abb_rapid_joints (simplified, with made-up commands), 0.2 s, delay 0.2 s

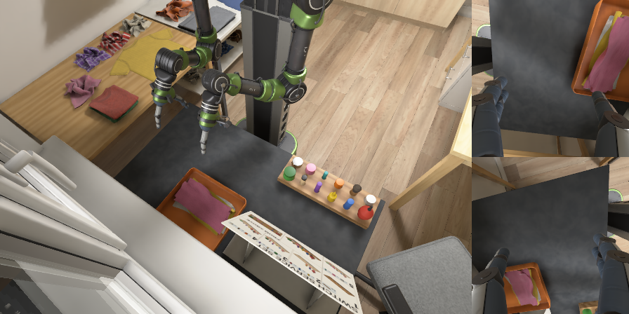R joints -15 -9 134 -14 -87 -162, 424 -158 190, 0 0 -100, -99 13 0, 126, tips 0 -75 146, 12 74 147, -12 74 147. L joints -31 -4 128 -23 -90 -151, 425 65 189, 1 1 -100, 100 9 1, 126, tips 0 75 145, 12 -74 146, -12 -74 146. Torso joints 623. Base. Camera 831 509 1000, -40 -34 -85, -56 83 -7
T_ROB_R: MoveAbsJ [-14.9,-9.0,134.0,-14.2,-87.0,-161.5], v10, fine, tool0;
T_ROB_R: g_MoveTo 126.1;
T_ROB_R: Set_thumb [0.0,-74.7,145.7];
T_ROB_R: Set_index [11.5,73.9,146.7];
T_ROB_R: Set_middle [-11.5,73.6,146.6];
T_ROB_L: MoveAbsJ [-31.2,-3.6,128.3,-23.0,-90.2,-151.3], v10, fine, tool0;
T_ROB_L: g_MoveTo 126.1;
T_ROB_L: Set_thumb [0.0,75.5,145.0];
T_ROB_L: Set_index [11.5,-74.0,146.4];
T_ROB_L: Set_middle [-11.5,-74.3,146.4];
Set_torso [622.9];
Set_base [0.0,0.0,0.0];

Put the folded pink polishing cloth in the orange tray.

T_ROB_R: MoveAbsJ [-7.4,-17.0,141.8,-11.3,-86.1,-165.8], v200, fine, tool0;
T_ROB_R: Set_thumb [0.0,-75.6,145.3];
T_ROB_R: Set_index [11.5,73.1,146.6];
T_ROB_R: Set_middle [-11.5,74.0,146.4];
T_ROB_L: MoveAbsJ [-40.1,-5.9,131.9,-26.2,-94.1,-146.4], v200, fine, tool0;
T_ROB_L: g_MoveTo 125.7;
T_ROB_L: Set_thumb [0.0,75.4,145.0];
T_ROB_L: Set_index [11.5,-74.3,146.3];
T_ROB_L: Set_middle [-11.5,-74.2,146.2];
